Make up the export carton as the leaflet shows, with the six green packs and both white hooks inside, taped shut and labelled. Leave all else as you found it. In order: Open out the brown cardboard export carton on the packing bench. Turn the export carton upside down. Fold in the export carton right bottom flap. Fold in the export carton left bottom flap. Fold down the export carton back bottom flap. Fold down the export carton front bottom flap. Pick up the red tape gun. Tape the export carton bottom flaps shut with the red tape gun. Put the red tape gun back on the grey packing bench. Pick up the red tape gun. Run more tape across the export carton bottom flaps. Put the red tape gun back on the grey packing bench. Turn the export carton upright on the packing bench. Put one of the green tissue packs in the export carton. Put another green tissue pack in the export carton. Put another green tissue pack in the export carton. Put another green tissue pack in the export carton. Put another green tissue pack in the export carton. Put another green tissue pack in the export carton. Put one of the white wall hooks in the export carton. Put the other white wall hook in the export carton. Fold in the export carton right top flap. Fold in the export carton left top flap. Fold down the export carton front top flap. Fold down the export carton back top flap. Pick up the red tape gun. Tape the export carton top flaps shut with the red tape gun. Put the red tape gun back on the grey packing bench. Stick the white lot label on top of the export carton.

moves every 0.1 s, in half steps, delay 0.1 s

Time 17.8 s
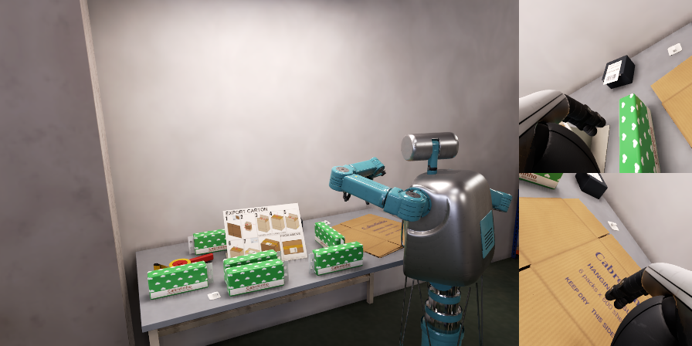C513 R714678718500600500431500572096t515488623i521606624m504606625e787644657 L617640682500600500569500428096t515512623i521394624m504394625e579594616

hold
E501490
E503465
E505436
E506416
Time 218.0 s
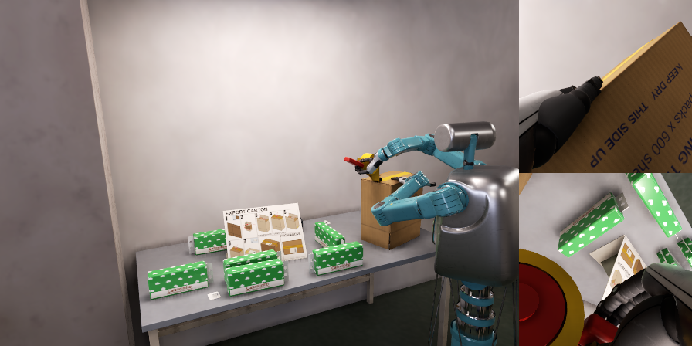C513 R623595690450504586459587472018t516530625i524562626m507564626e715573691 L684639697503588548515547413029t556396574i526357597m504346602e628635615

Li500501502
hold
Li500501501
R500500502 Li499504504
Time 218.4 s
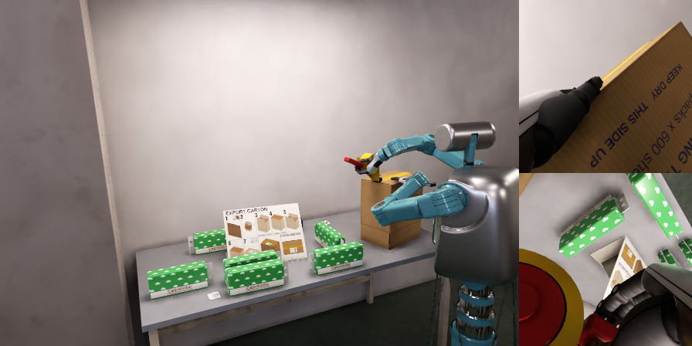C513 R623595690450504586459587472018t516530625i524562626m507564626e714573691 L684639697503588548515547413030t556396574i527356597m504346602e628635615

R500500504 Li500501501
hold
Li500500499
hold
Li500500499
R500502502 Li500500498m499513512
R496508500504500496500 Li500500498
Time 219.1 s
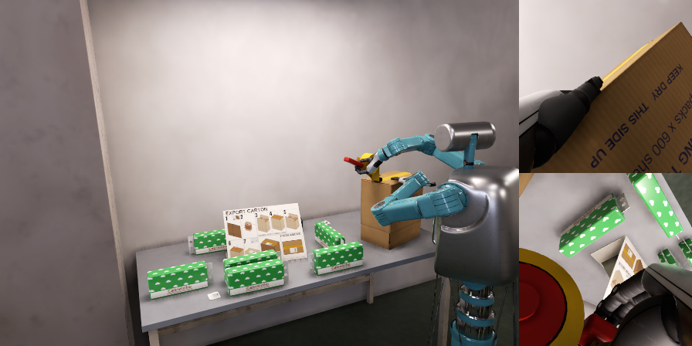C513 R623595690450504586459587472018t516530625i524562626m507564626e715573691 L684639697503587548515547413029t556396574i527357598m504347602e628635615

R492514497507500489500 Li500501498
R489522493512500481500 Li500500497
R487530491516500475500 Li500502499
R485536489521500472500 Li500498496
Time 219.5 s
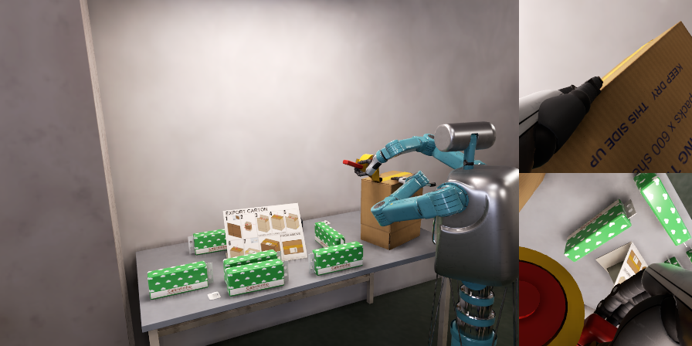C513 R621598690450503587466591477018t516530625i524562626m507564626e711573688 L684639697503588548515547413029t556396574i527357596m505346601e628636615

R485536489521500470500 Li500500499
R487536489519500470500e461498464 Li500499500
R489536491519500472500t500506498 Li500498500
R489534493518500476500 Li500499501
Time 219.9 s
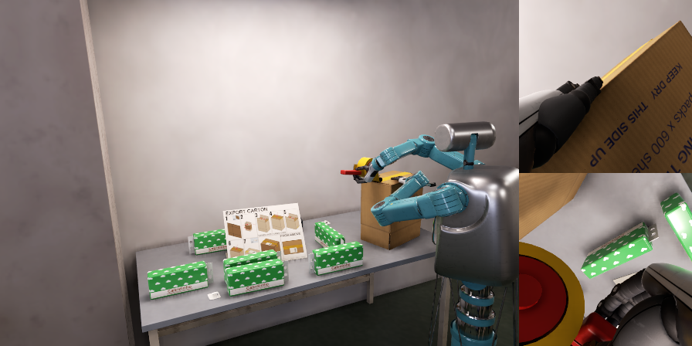C513 R618606687450501587487599491018t517530625i524563626m507563626e702573681 L684639697503588548515547413030t556396574i527356594m505346601e628635615

R490530495514500477500e468522479 Li500501503m499515514
R494522497510500483500e475524488
R498514500507500491500e486520497
R500506500504500496500t498506499m500497498 Li500501500
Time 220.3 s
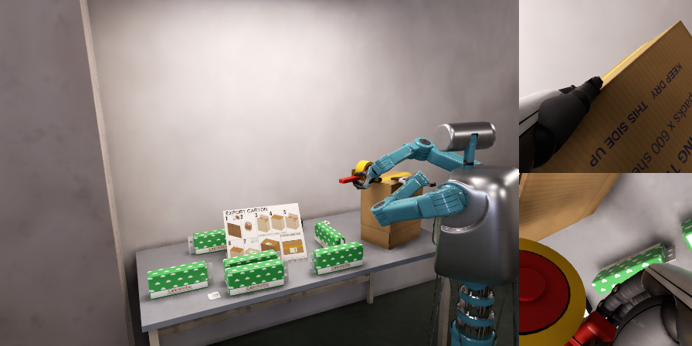C513 R616612686450500587504600502018t518530625i524563626m506563626e696577677 L684639697503588548515547413030t556396574i527356596m505346601e628635615

Li500499499m498515514
Li500501501
hold
Rt497509497i499492498m500495498 Li500501501m498516515
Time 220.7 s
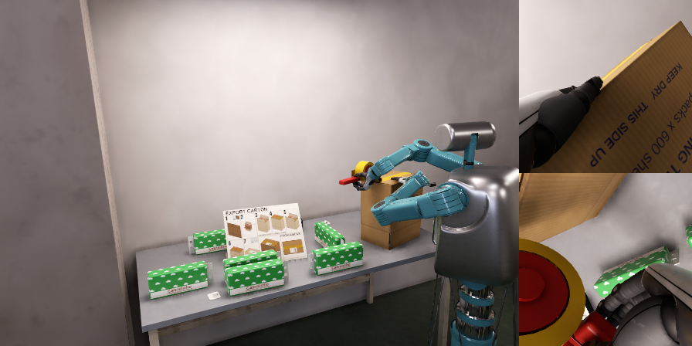C513 R616613685451499587505600504018t517530625i524563626m507563625e695578676 L684639697503588548515547413030t556396574i527356596m504346601e628635615

Rt498517495i499489497m499492497
Rt499524491i498485495m499489495
Li500501501
R500498502500500498500
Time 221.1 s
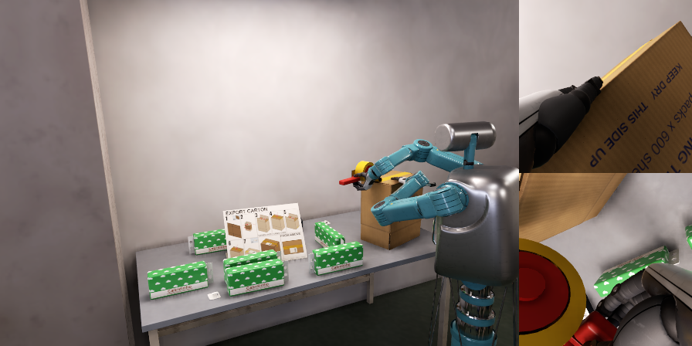C513 R616613685450499587505600504016t517531624i524563626m506562625e695578676 L684639697503588548515547413030t556396574i527356596m504346601e628635615

Rt499522492
Li500501501
hold
R498502500502500498500 Lm499516515
R496502498505500494500e490512495
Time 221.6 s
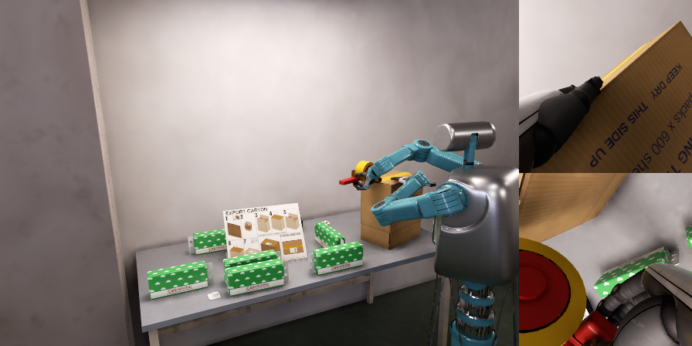C513 R616613686451499587506600504016t517531624i524563626m506562625e695578676 L684639697503588548515547413030t556396574i527356596m504346601e628635615

R492502495507500491500e487518493
R491502493507500489500t498522492e479520486
R489502491509500487500e478520482 Li500501502
R487506491511500485500e480524482 Lm499516515
